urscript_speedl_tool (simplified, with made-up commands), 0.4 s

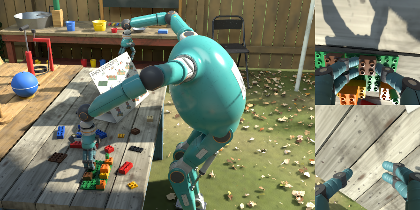R -203 737 2276, -1 100 0, -76 -1 -65, 54, tips 0 -36 146, 12 35 147, -12 35 146. L -276 853 1217, 1 100 -4, 7 4 100, 25, tips 0 21 145, 12 -21 146, -12 -21 146. Base. Camera 887, 0 43 90, 100 0 0

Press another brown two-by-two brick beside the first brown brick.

right: speedl(in_tool([0.000, 0.000, 0.000, 0.00, 0.00, 0.00]), a=5)
right: rq_move(147)
right: set_thumb([0.000, 0.000, 0.000])
right: set_index([0.000, 0.000, 0.000])
right: set_middle([0.000, 0.000, 0.000])
left: speedl(in_tool([0.001, 0.001, 0.032, -0.02, 0.01, 0.00]), a=5)
left: rq_move(234)
left: set_thumb([0.000, 0.000, 0.000])
left: set_index([0.000, 0.000, 0.000])
left: set_middle([0.000, 0.000, 0.000])
set_base([0.000, 0.000, 0.000])
